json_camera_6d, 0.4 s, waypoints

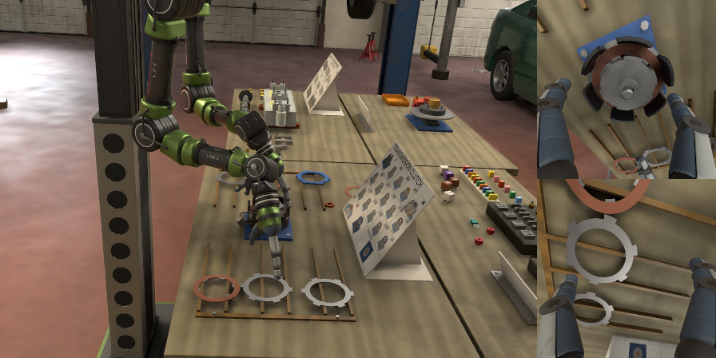R -5 209 1430, -5 92 39, -36 -38 85, 126, tips 0 -78 144, 12 88 140, -12 104 128. L 0 61 1691, -4 92 39, 90 20 -38, 126, tips 0 68 147, 12 -81 143, -12 -104 128. Base. Camera 1650, 5 -92 -40
{"right": {"position": [-0.005, 0.209, 1.430], "rotation": [-0.932, 0.095, -0.349, -0.357, -0.384, 0.851], "gripper": 0.126, "thumb": [0.000, -0.078, 0.144], "index": [0.012, 0.088, 0.140], "middle": [-0.012, 0.104, 0.128]}, "left": {"position": [0.000, 0.061, 1.691], "rotation": [0.433, -0.337, 0.836, 0.901, 0.202, -0.384], "gripper": 0.126, "thumb": [0.000, 0.068, 0.147], "index": [0.012, -0.081, 0.143], "middle": [-0.012, -0.104, 0.128]}, "base": [0.000, 0.000, 0.000]}

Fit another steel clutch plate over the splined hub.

{"right": {"position": [-0.006, 0.208, 1.431], "rotation": [-0.932, 0.095, -0.349, -0.357, -0.383, 0.852], "gripper": 0.126, "thumb": [0.000, -0.078, 0.144], "index": [0.012, 0.088, 0.139], "middle": [-0.012, 0.104, 0.128]}, "left": {"position": [-0.027, 0.009, 1.757], "rotation": [0.223, -0.379, 0.898, 0.974, 0.123, -0.191], "gripper": 0.126, "thumb": [0.000, 0.071, 0.146], "index": [0.012, -0.081, 0.144], "middle": [-0.012, -0.104, 0.128]}, "base": [0.000, 0.000, 0.000]}
